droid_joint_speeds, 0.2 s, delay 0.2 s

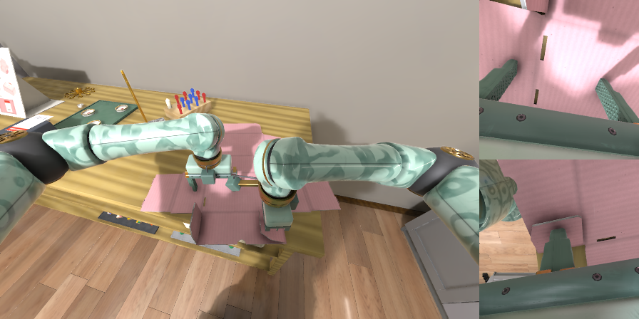R joints 92 26 -82 126 125 -126 52, 392 -74 35, 0 -3 -100, 100 1 0, 0. L joints 99 26 -90 104 116 -107 112, 504 78 15, 1 0 -100, 0 -100 0, 110. Torso joints 175. Base. Head 0 46. Camera 222 0 427, 70 0 -72, 0 -100 0

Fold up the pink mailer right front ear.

[-0.01, -0.09, 0.02, 0.27, 0.05, 0.06, 0.33, 1.00, 0.01, 0.01, 0.00, 0.01, 0.01, 0.00, 0.00, 0.00, -0.003, 0.000, 0.000, 0.00, 0.00, 0.00]
